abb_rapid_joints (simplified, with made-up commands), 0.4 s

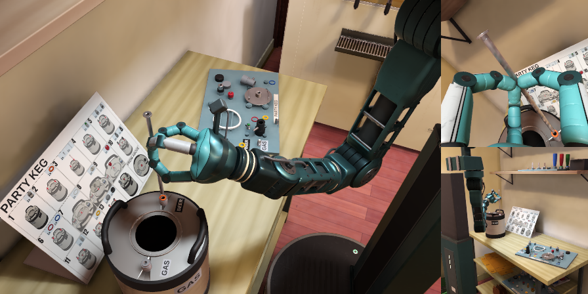R joints -43 6 116 -101 -20 -127, 540 237 1208, 100 -5 -2, -4 -48 -87, 1, tips 0 -7 135, 12 7 135, -6 3 136. Torso joints 743. Base. Camera 321 665 1705, 14 -67 -73, -98 -20 0
MoveAbsJ [-43.2,5.9,115.7,-101.4,-20.3,-127.1], v10, fine, tool0;
g_MoveTo 1.5;
Set_thumb [0.0,-6.6,134.9];
Set_index [12.2,7.1,135.1];
Set_middle [-5.6,3.2,135.6];
Set_torso [743.3];
Set_base [0.0,0.0,0.0];

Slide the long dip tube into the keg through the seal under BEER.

MoveAbsJ [-43.3,4.9,113.2,-111.5,-21.0,-116.9], v150, fine, tool0;
g_MoveTo 10.9;
Set_thumb [0.0,10.4,120.4];
Set_index [-10.8,-6.0,113.6];
Set_middle [17.4,-9.8,111.1];
